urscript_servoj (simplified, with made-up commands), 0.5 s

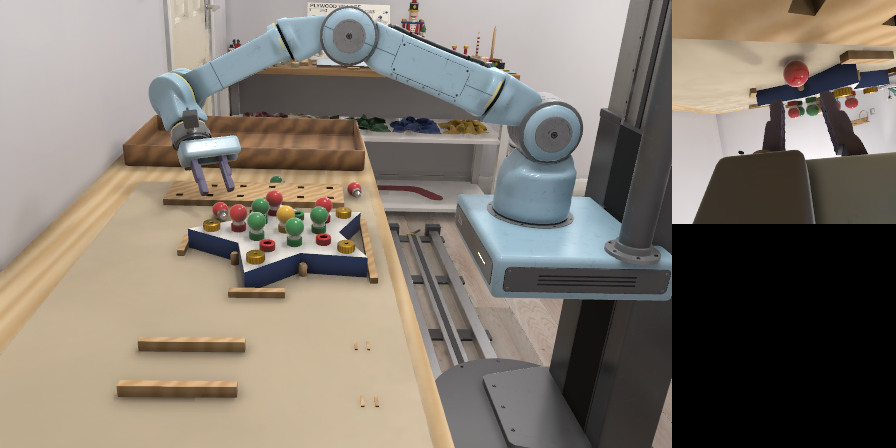R joints 2 63 5 54 1 107 20, 677 123 827, -35 63 -70, -88 -47 1, 36. Torso joints 409. Base. Camera 493 1129 1181, -4 -92 -38, -100 3 3
servoj([0.0357, 1.0929, 0.0945, 0.9500, 0.0157, 1.8633, 0.3564])
rq_move(129)
set_torso([0.409])
set_base([0.000, 0.000, 0.0000])

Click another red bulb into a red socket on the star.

servoj([0.0523, 1.0881, 0.0970, 0.9860, 0.0800, 1.8217, 0.3866])
